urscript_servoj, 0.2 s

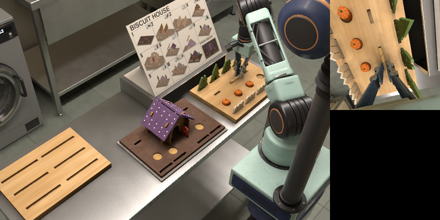R joints 27 59 -24 78 28 48 31, 472 -399 47, 1 -1 -100, 100 0 1, 12. Torso joints 452. Base. Camera -288 825 1196, 50 -51 -70, -71 -71 0
servoj([0.4748, 1.0319, -0.4221, 1.3599, 0.4861, 0.8426, 0.5393])
rq_move(233)
set_torso([0.452])
set_base([0.000, 0.000, 0.0000])

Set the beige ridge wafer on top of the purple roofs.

servoj([0.4724, 1.0190, -0.4257, 1.3645, 0.4829, 0.8504, 0.5412])
rq_move(234)
